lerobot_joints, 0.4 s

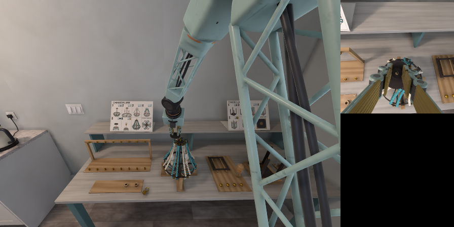R joints -18 21 119 -43 19 -112, 766 164 433, 47 -8 -88, -19 -98 -1, 27. Torso joints 192. Base. Camera 72 209 907, 91 -1 -42, -1 -100 0
{"j1.pos": -18.4, "j2.pos": 20.8, "j3.pos": 119.5, "j4.pos": -43.4, "j5.pos": 19.2, "j6.pos": -112.0, "grip.pos": 15, "t1.pos": 192.2, "forward.pos": 0.0, "left.pos": 0.0, "turn_left.pos": 0.0}

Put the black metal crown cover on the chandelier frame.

{"j1.pos": -16.2, "j2.pos": 20.6, "j3.pos": 121.3, "j4.pos": -52.2, "j5.pos": 18.8, "j6.pos": -102.3, "grip.pos": 11, "t1.pos": 192.2, "forward.pos": 0.0, "left.pos": 0.1, "turn_left.pos": 0.0}
